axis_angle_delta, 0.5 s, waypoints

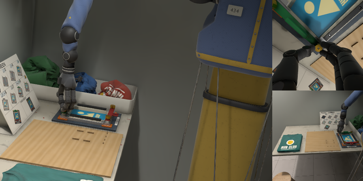R 253 -768 72, 0 0 -100, 51 86 0, 14, tips 0 -19 176, 15 18 177, -15 17 177. Camera 2032 233 803, -90 -33 -28, -38 91 15

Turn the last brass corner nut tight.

position: -0.1 0.2 0.1; rotation: 0.00 0.00 -1.00 55.3; gripper: 0.0; thumb: 0.0 1.0 -0.4; index: 0.0 -0.7 -0.2; middle: 0.0 -0.7 -0.2
